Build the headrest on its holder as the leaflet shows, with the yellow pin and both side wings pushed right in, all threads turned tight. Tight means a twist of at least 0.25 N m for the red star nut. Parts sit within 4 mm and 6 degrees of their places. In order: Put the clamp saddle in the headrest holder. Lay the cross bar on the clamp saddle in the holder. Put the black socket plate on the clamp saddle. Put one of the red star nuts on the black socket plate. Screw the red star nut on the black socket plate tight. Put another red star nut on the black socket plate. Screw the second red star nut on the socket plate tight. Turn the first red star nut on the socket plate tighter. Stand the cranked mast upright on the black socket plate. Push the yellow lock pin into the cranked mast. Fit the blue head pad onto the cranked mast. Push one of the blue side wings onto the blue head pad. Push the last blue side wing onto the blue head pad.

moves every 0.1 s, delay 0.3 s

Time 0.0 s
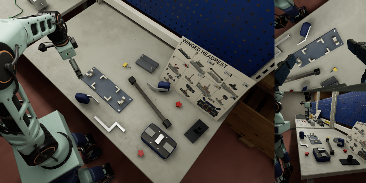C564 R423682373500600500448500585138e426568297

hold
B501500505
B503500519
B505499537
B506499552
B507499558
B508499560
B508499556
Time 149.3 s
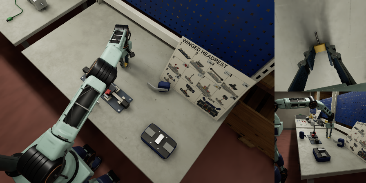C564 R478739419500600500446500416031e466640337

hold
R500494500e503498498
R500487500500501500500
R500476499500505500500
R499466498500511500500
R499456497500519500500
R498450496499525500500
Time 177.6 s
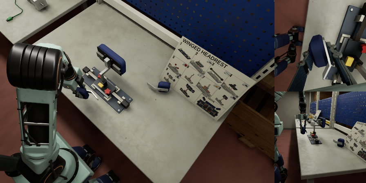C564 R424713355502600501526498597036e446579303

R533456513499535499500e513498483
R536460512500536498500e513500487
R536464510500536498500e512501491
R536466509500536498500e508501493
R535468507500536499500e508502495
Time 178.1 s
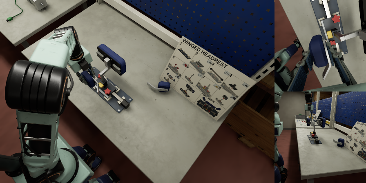C564 R443685362504600499580498560036e455574287

R535471506500536499500e508503497
R536472505500536498500e505502499
R536475503500536499500e509504500
R535478502500536499500e510505500
R536480501500536499500e512506501
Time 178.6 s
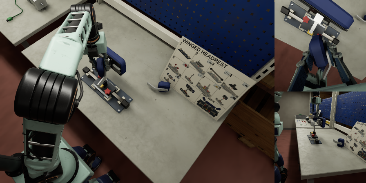C564 R462668366504600496600496495036e459575284

R534482499500535499500e510505501
R533486498500534499500e511506500
R534490497500535499500e513507500
R535496496500536499500e516509500
R534503495500536500500e516510499
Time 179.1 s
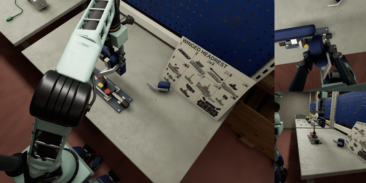C564 R479658366502600495578495438036e464578284

R532514494500535500500e515509498
R530524493501532500500e518511496
R526537493501528499500e518512496
R520545495501522500500
R514547497500516500500
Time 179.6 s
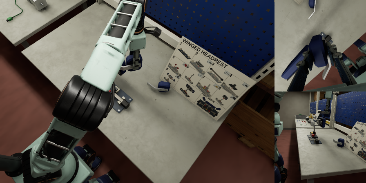C564 R498660364498600495522495403036e472583284

R509544498500510500500
R504533498501505499500
R502521499501503499500
R501509499
hold
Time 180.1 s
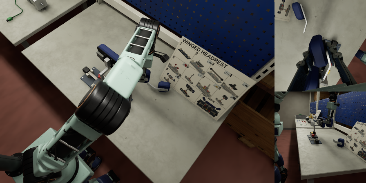C564 R506684362496600496489495401036e481590285

hold
hold
hold
R498500502
R496500503
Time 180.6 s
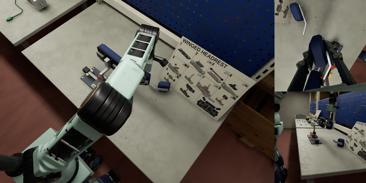C564 R507688361497600497487496401036e482591285

R495501503500499500500
R495501503
R495500503
R495500504
R495500504500499500500
R496500503
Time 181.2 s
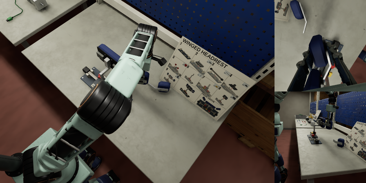C564 R505688363497600497488496401036e482591286

R496500503
R496500504
R495500504
R496500503
R496500503
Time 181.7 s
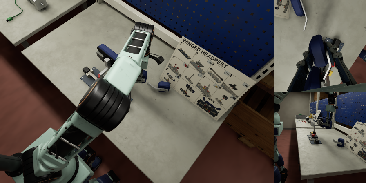C564 R502688365497600497489496401036e481591287

R495500504
R495500504
R496500504
R496500504
R496500504
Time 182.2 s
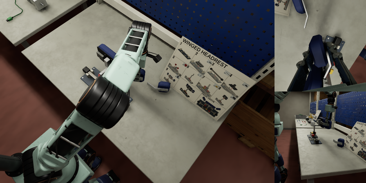C564 R500688367497600497489496401036e480591289

R496500503
R496500503
R495500504
R495499504
R496499503
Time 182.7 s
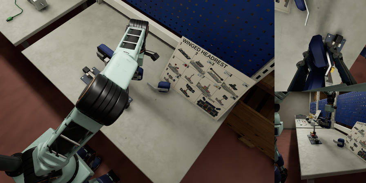C564 R498688369497600497489496401036e480591290

R496500503
R495500504
R495500504
R496500504
R496500503
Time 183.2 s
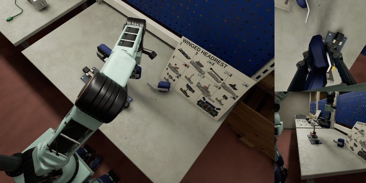C564 R495688371497600497489496401036e479591292

R497500502
R497500502
R498500502
R498500502
hold
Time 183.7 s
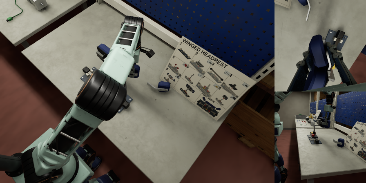C564 R493688373497600496489496401036e479592293

R497500502
hold
R496500503
R496500503500500501500
R499500500500500500500
hold
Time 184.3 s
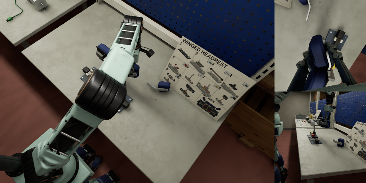C564 R493688373497600496489496401036e479592294

R499500500
hold
hold
hold
R499500501500500500520
hold
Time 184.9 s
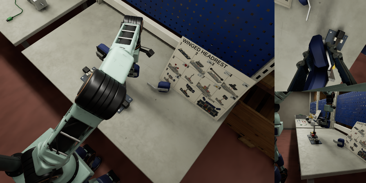C564 R493688373497600496489496401036e479592294

R500500500
hold
hold
R500496500
R500490501
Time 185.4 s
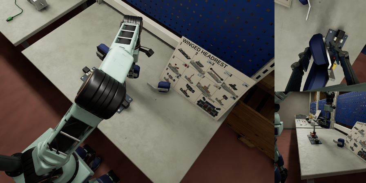C564 R493688373497600496489496401056e479592294

R501480501
R503473500
R510473499500500498500
R518479497499499496500
R530492493499499493500
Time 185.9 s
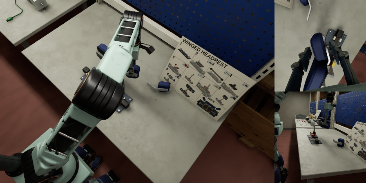C564 R493682373497600496489496401056e477591293

R541504490499499490500
R549513487498498487500
R553517486498497486500
R555518484498497485500
R556516483498497485500
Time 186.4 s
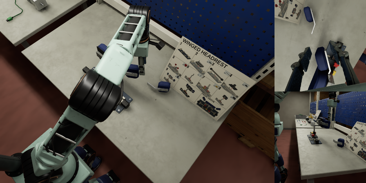C564 R511677369513599494491495401056e477589291

R555515483498495485500
R557515482497494484497
R556513482497493483500
R555511483497492483500
R555510483497490483500e507505497
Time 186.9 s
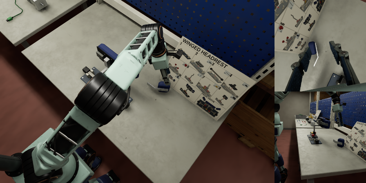C564 R539685361537593492497493400056e479591291

R557511482496488481500e508506497
R555510483495486480500e507506499
R554509485494483479496
R546509488493481480500
R538509491493479481500
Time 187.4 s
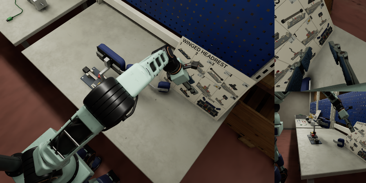C564 R571691351566575496511485402053e483594290

R528509495493479482500
R519511498493478483500
R512512502493477484496
R503515504492475484500
R493517507491473483500
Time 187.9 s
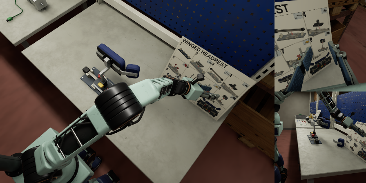C564 R592696346586548516536463414049e489600290

R480519509491470482500
R469520510491470483497
R458522509491470484500
R452523508491471484500e511518489
R446524505491472484500e508516495
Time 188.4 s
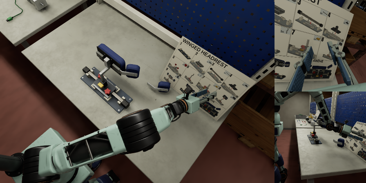C564 R587706350579525556556433452042e502613276

R442523504491473484500
R442522502492475484500
R442521500493477483500
R442521498493478483500
R441521496492479482500
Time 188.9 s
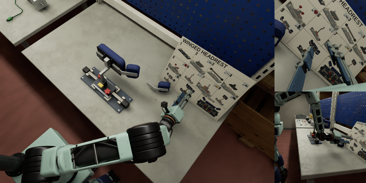C564 R561716352552519583548413489042e506619273

R447519495493481482500
R453517495495484484500
R464512496496488487500
R475508497497492491500
R488505498499495496500
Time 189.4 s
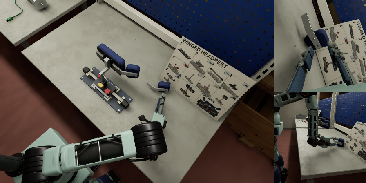C564 R529728349522518596513402516042e508628276

hold
R500500500
hold
hold
R501500506
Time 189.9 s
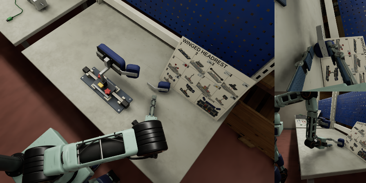C564 R522730348516519597504402518042e509630277

R503501513500499500500
R505503523
R507505531499499499500e497505518
R506505531e496505520
R504504526500499500500
R503502518
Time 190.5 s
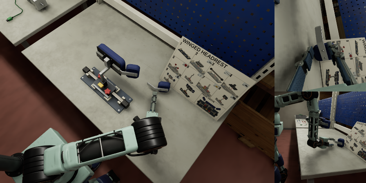C564 R525732358514519597503402519042e508631282

R502502509
R500501504
hold
R500500500
R500500500500500500460
